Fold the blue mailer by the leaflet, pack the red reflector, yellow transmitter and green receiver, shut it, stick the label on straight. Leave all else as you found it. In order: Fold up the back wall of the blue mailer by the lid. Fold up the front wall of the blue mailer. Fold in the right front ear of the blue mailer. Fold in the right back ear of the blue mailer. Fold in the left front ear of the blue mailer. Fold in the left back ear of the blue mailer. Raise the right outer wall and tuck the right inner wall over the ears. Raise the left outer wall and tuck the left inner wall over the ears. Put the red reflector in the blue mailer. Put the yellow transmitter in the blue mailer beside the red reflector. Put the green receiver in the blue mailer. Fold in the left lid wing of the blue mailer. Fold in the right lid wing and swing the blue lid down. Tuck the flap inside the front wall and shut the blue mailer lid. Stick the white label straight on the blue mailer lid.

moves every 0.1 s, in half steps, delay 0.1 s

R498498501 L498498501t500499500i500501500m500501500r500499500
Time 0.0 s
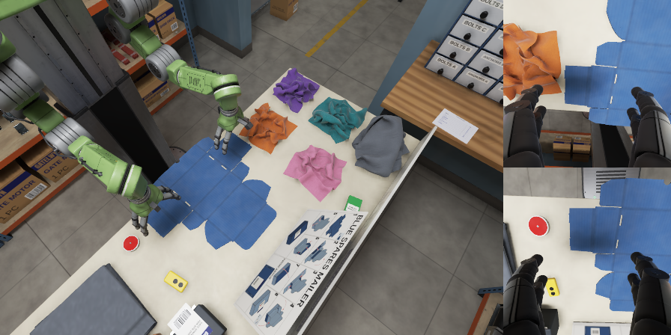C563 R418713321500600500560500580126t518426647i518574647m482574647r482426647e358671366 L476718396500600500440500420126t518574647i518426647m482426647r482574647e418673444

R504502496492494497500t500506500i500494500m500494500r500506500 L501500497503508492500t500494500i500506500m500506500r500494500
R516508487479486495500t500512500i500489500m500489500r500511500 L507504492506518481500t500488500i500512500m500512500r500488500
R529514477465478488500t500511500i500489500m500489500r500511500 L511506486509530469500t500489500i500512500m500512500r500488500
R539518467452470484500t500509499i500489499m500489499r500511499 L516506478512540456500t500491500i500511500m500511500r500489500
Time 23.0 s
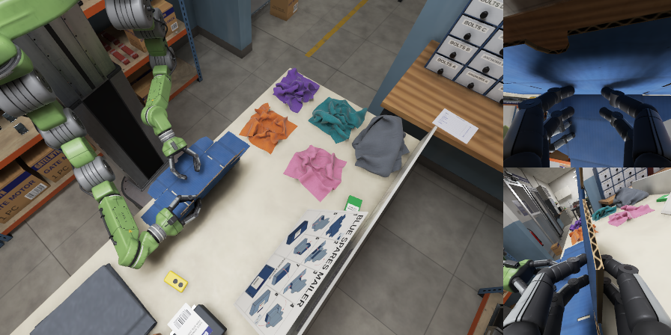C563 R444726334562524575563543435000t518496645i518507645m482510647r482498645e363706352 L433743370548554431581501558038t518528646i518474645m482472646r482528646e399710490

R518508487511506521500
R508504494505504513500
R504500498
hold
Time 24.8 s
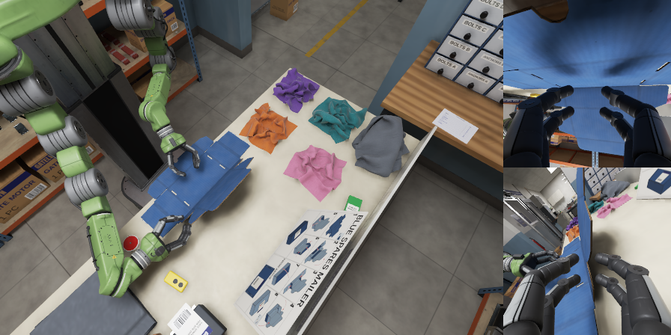C563 R433727314562526574553555436023t518481646i518520646m482520647r482481646e363697337 L433737371548556433581500558040t519528646i518472646m482472646r482529646e399709490

hold
hold
R496498500
R493496495 L499500503
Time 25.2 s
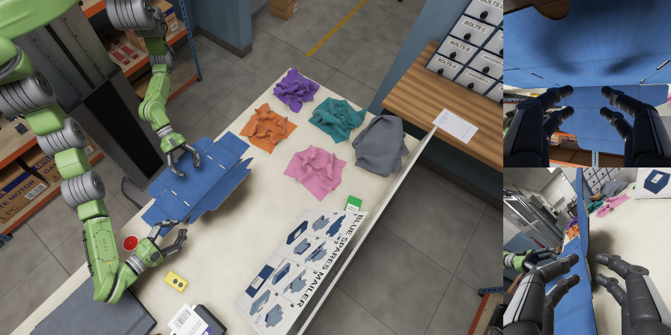C563 R431728312562526574553556436023t518481646i518520646m482521647r482480646e363696335 L433737371548556433581500558041t519528646i518471646m482471646r482529646e399709490

hold
R497498499
hold
hold
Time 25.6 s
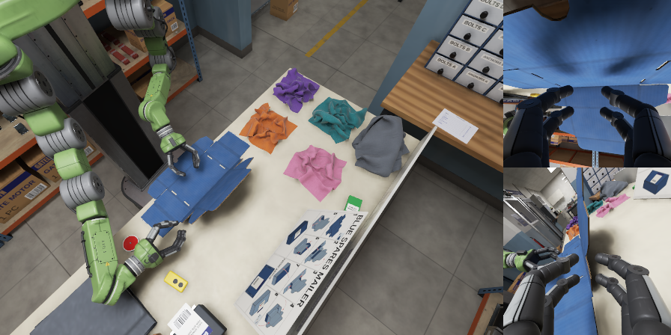C563 R430727310562526574553556436023t518481646i518520646m482521647r482480646e363695334 L433737371548556433581500558041t519528646i518471646m482471646r482529646e399709490

R499500503
L499498503
B496501498
B484502493
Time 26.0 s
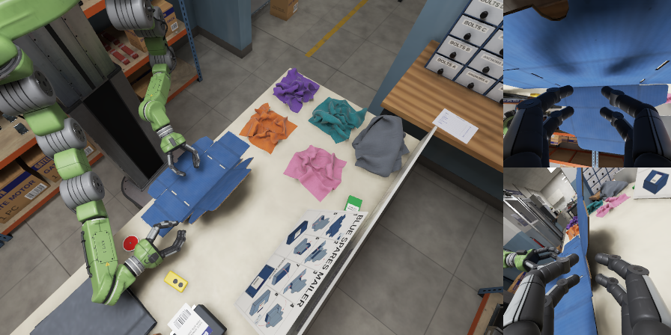C563 R430727310562526574553556436023t518481646i518520646m482521647r482480646e363695334 L433737371548556433581500558041t519528646i518471646m482471646r482529646e399709490

B468504487
B456506482
B450507479
B453506480
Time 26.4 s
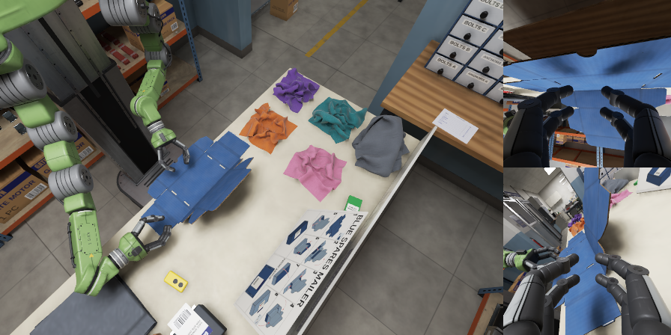C563 R414728317565526572551556434023t518481646i518520646m482521647r482480646e350695342 L419737378545556431584500554041t519528646i518471646m482471646r482529646e392709497

B463505484
B479503491
hold
hold
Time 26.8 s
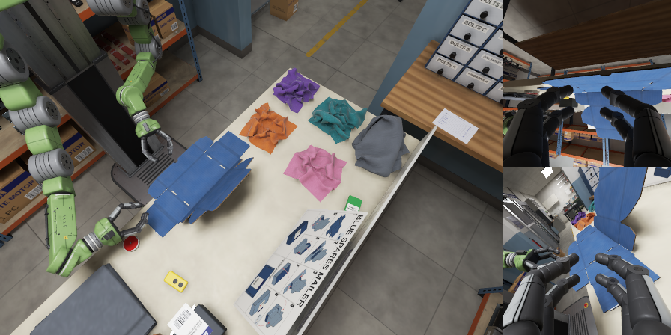C563 R397726326568526569548555432023t518481646i518520646m482521647r482480646e334695354 L405736386543555428586500551041t519528646i518471646m482471646r482529646e383709506

hold
hold
hold
hold
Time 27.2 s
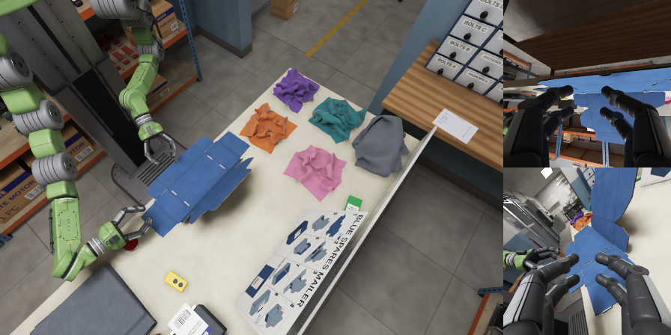C563 R400728324568526569548556432023t518481646i518520646m482521647r482480646e335695353 L408737384542556429586500551041t519528646i518471646m482471646r482529646e383709506

hold
hold
hold
hold
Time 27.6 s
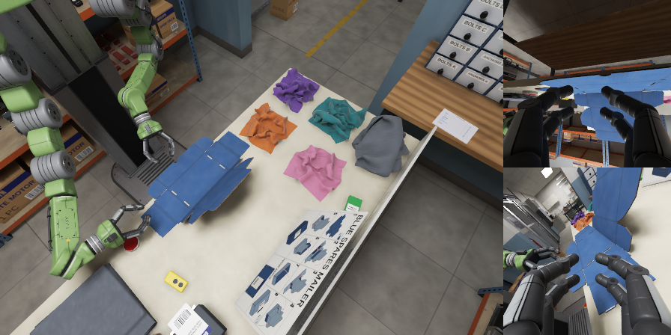C563 R399727324568526569548556432023t518481646i518520646m482521647r482480646e334695353 L407737385542556429586500551041t519528646i518471646m482471646r482529646e383709506

R513498516488506508500t500504500i500496500m500494499r500504500 L529500499512494510500t500506500i500494500m500494500r500505500
R530498532474512515500 L557502494523490520500t500510500i500491500m500491500r500509500
R547498548462518523500i500496500r500504500 L569500490528488524500
R556498557454522530500t500504500i500496500m500495500r500505500 L570502492528488524500
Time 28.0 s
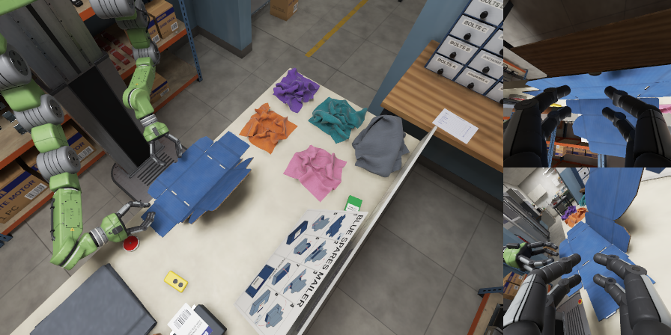C563 R404728328569540560539550423017t518484646i518517646m482516646r482483646e334699360 L415738384540567438583502555053t519535646i518466646m482466646r482534646e380710500

R557496570451524531500i500496500m500496500 L570502492528488524500
R553492579450524530500t500504500i500496500m500496500r500505500 L569502490528488524500
R544490588450524530500t500502500i500496499m500496499r500504499 L569500490530488523500m500499500
R534490595453526531500t500510496i500485493m500485493r500515493 L568502488530488523500
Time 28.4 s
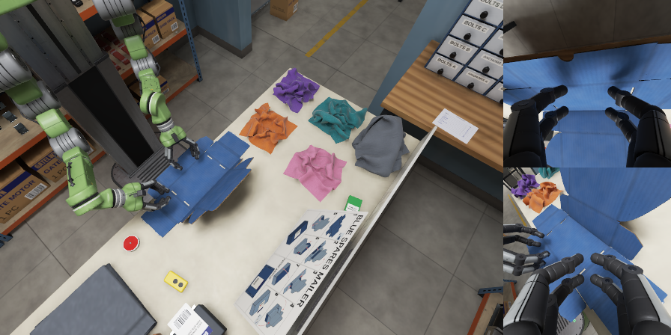C563 R416728343563573527514523404008t518488646i518513646m482512646r482488646e332706382 L430739382530585457577505563059t519538646i518463646m482463646r482537646e381710479

R511498602465534524500t500501500i500497499m500497499r500503499e459516574 L563502484528488524500
R486508606477542516500t500507497i500489496m500490496r500511496e439518566 L560502477528488524500
R464520601487546506500t500497502i500505503m500504503r500496503e416514556 L554502469530488523500
R450528592496544497500t500502500i500498500m500497500r500503500e399508540 L546504463530490523500
